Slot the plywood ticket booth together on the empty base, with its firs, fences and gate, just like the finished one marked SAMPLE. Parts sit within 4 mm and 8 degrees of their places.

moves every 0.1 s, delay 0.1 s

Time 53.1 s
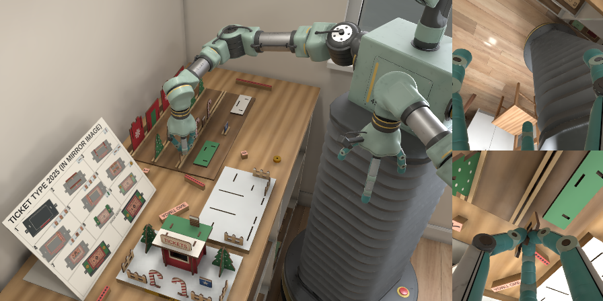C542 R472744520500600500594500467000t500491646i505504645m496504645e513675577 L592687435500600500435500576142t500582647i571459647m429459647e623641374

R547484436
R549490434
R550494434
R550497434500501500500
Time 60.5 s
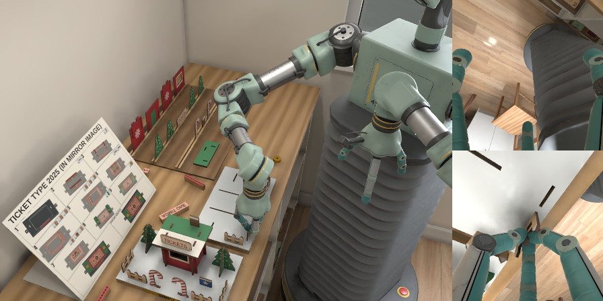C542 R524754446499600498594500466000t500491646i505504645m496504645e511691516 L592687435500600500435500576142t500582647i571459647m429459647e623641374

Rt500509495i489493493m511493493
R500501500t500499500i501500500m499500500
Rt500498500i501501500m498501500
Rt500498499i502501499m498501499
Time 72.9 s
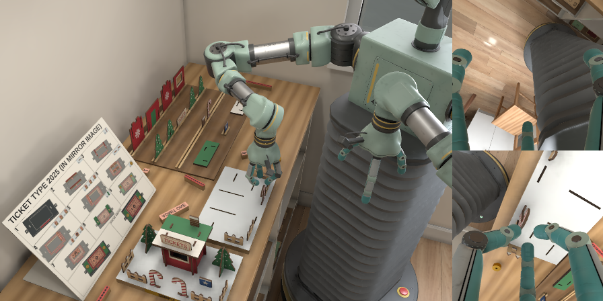C542 R532734478500600500409500541020t500482647i515509646m485509647e503671540 L592687435500600500435500576142t500582647i571459647m429459647e623641374

R486489540500538500500
R486494542501543500500
R485497542501545500500
R485499542501545500500
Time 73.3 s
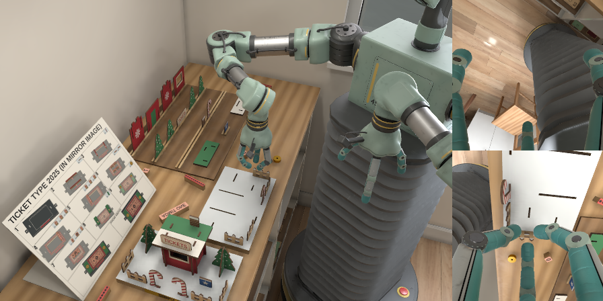C542 R527731491500600500433500574020t500482647i515509646m484509647e505669555 L592687435500600500435500576142t500582647i571459647m429459647e623641374

R486500543500545500500
R487500543500545501500
R487501543500545501500
R487501542501545501500
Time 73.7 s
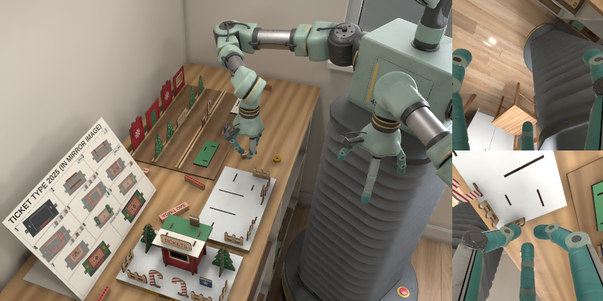C542 R522731505500600500478500597020t500482647i515509646m484509647e510669572 L592687435500600500435500576142t500582647i571459647m429459647e623641374

R488502542501545500500
R488502542500545500500
R489502543500545500500
R489502543500545501500
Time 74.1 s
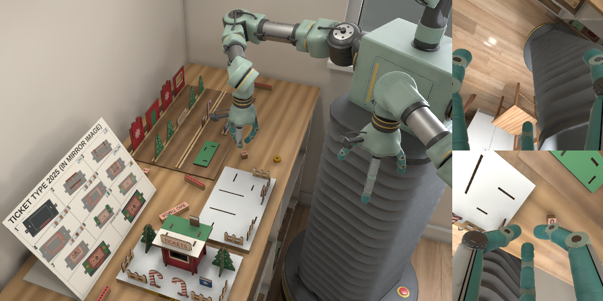C542 R518732519500600500529500596020t500482647i515509646m485509647e518667587 L592687435500600500435500576142t500582647i571459647m429459647e623641374

R490502543500544501500
R490503543500544501500
R490503543500545500500
R490504543500545500500
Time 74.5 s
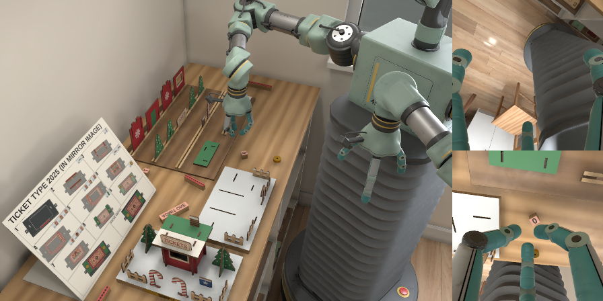C542 R514733533500600500571500570020t500482647i515509646m485509647e527660599 L592687435500600500435500576142t500582647i571459647m429459647e623641374

R491505544501545500500
R491506544501545500500
R492507544501545500500
R492509544500545500500
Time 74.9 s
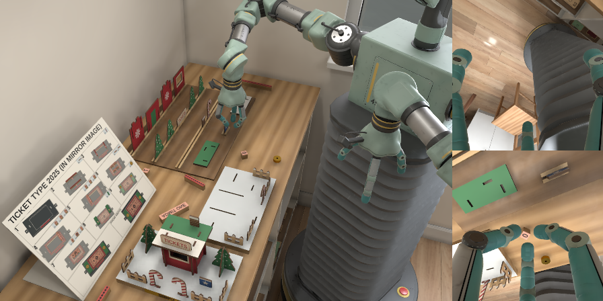C542 R511736547500600500597500526020t500482647i515509646m485509647e535653607 L592687435500600500435500576142t500582647i571459647m429459647e623641374

R493513544500543501500
R493518543500539501500e518493513
R495521537500530501500
R496523526500519500500
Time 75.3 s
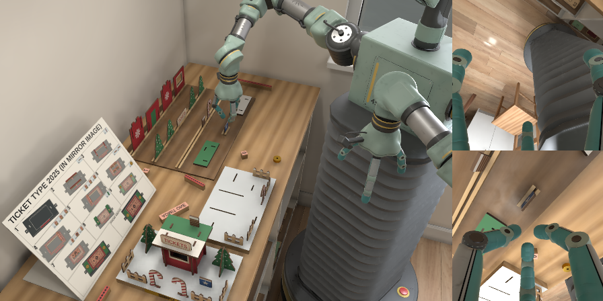C542 R508741562500600500598500478020t500482647i515509646m485509647e543648612 L592687435500600500435500576142t500582647i571459647m429459647e623641374

R499521515
R500517507
R501511502
hold
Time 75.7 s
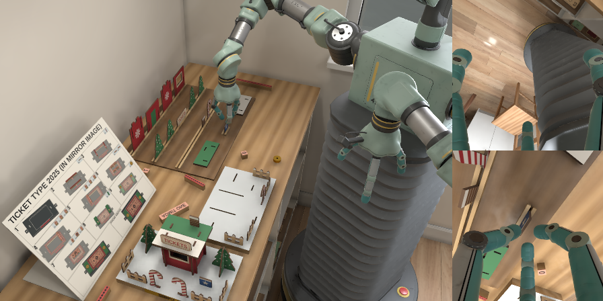C542 R507748567500600500594500467020t500482647i515509646m485509647e543649613 L592687435500600500435500576142t500582647i571459647m429459647e623641374

hold
hold
hold
R501502500
R501506499
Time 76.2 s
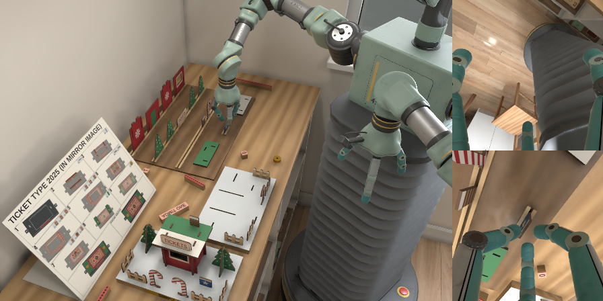C542 R507749567500600500594500467020t500482647i515509646m485509647e543649613 L592687435500600500435500576142t500582647i571459647m429459647e623641374

R501511500
R501515500t500504500i497498500m504498500
R501515500t500505500
R502513500t500505500i497498500m504497500
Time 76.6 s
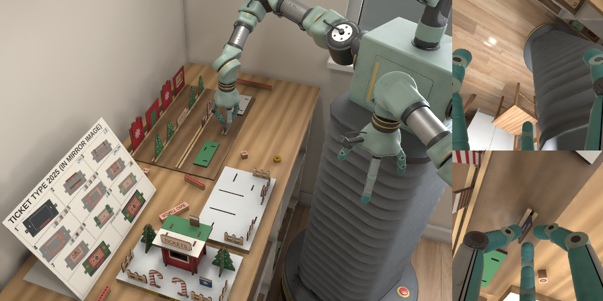C542 R507753567500600500594500467016t500484647i514508646m486508647e541651612 L592687435500600500435500576142t500582647i571459647m429459647e623641374

R501507500t500505500i496498500m505497500
Rt500505500i497498500
Rt500501500i496498500m505497500
Rt500499499i496497500m500500499
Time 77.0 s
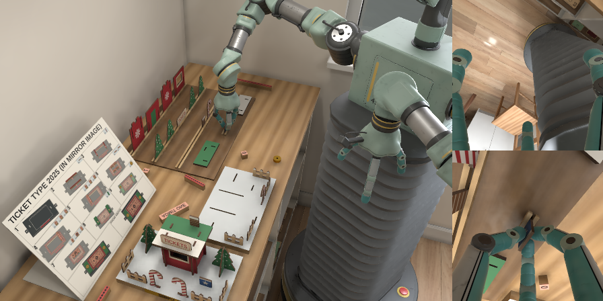C542 R507756567500600500594500467007t500489647i510507647m490506647e540652611 L592687435500600500435500576142t500582647i571459647m429459647e623641374

Rt500499499i496497500m499500499
Ri496497500
Rt500507497i493495495m508494496
Rt500520489i478486482m524485483
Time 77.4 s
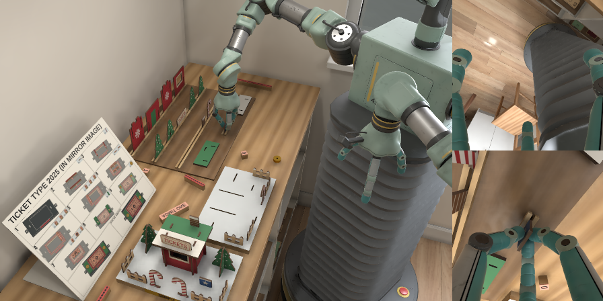C542 R507756567500600500594500467005t500487647i506505647m491506646e540652611 L592687435500600500435500576142t500582647i571459647m429459647e623641374

R501493500t500531479i468480467m535479467
R501483500t500532476i465479461m536479462
R502472494
R504463484
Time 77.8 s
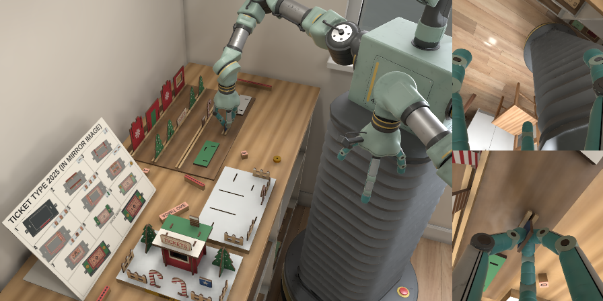C542 R507753567500600500594500467000t500490645i505504645m495504645e540651611 L592687435500600500435500576142t500582647i571459647m429459647e623641374

R508463467
R512467449
R516474434
R518481426
